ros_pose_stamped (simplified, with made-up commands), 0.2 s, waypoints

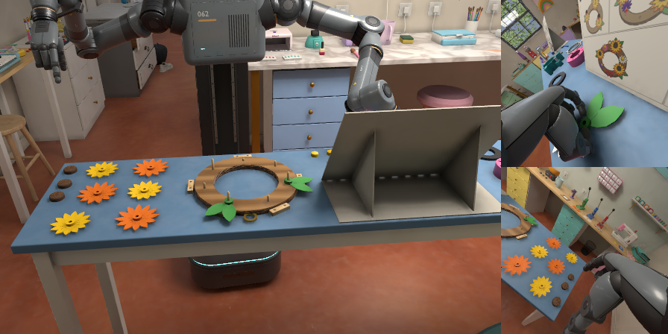R 360 -488 281, 0 0 -100, 100 0 0, 71, tips 17 -13 122, 29 105 124, 6 44 75, -13 40 67. L 533 490 1, 1 0 -100, -28 -96 0, 12, tips 17 -26 107, 26 -66 108, 6 -44 75, -13 -40 66. Base. Camera 1541 -133 603, -86 13 -49, 16 99 -2
right_pose: {position: {x: 0.3599, y: -0.4878, z: 0.2814}, orientation: {x: -0.707, y: -0.707, z: 0.000, w: 0.000}}
right_gripper: {position: 0.0707}
right_thumb: {thumb_x: 0.0168, thumb_y: -0.0129, thumb_z: 0.1219}
right_index: {index_x: 0.0290, index_y: 0.1049, index_z: 0.1235}
right_middle: {middle_x: 0.0056, middle_y: 0.0436, middle_z: 0.0749}
right_ring: {ring_x: -0.0131, ring_y: 0.0404, ring_z: 0.0667}
left_pose: {position: {x: 0.5332, y: 0.4903, z: 0.0009}, orientation: {x: -0.990, y: 0.142, z: -0.006, w: 0.000}}
left_gripper: {position: 0.0120}
left_thumb: {thumb_x: 0.0172, thumb_y: -0.0264, thumb_z: 0.1073}
left_index: {index_x: 0.0257, index_y: -0.0660, index_z: 0.1083}
left_middle: {middle_x: 0.0056, middle_y: -0.0437, middle_z: 0.0754}
left_ring: {ring_x: -0.0131, ring_y: -0.0402, ring_z: 0.0664}
base: {forward: 0.0000, left: 0.0000, turn_left: 0.000}

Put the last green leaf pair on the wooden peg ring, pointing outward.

right_pose: {position: {x: 0.3602, y: -0.4878, z: 0.2812}, orientation: {x: -0.707, y: -0.707, z: 0.000, w: 0.000}}
right_gripper: {position: 0.0706}
right_thumb: {thumb_x: 0.0168, thumb_y: -0.0127, thumb_z: 0.1219}
right_index: {index_x: 0.0291, index_y: 0.1050, index_z: 0.1235}
right_middle: {middle_x: 0.0056, middle_y: 0.0439, middle_z: 0.0745}
right_ring: {ring_x: -0.0130, ring_y: 0.0404, ring_z: 0.0666}
left_pose: {position: {x: 0.5331, y: 0.4899, z: -0.0007}, orientation: {x: -0.990, y: 0.142, z: -0.006, w: -0.001}}
left_gripper: {position: 0.0101}
left_thumb: {thumb_x: 0.0172, thumb_y: -0.0284, thumb_z: 0.1073}
left_index: {index_x: 0.0257, index_y: -0.0641, index_z: 0.1093}
left_middle: {middle_x: 0.0056, middle_y: -0.0437, middle_z: 0.0757}
left_ring: {ring_x: -0.0133, ring_y: -0.0402, ring_z: 0.0658}
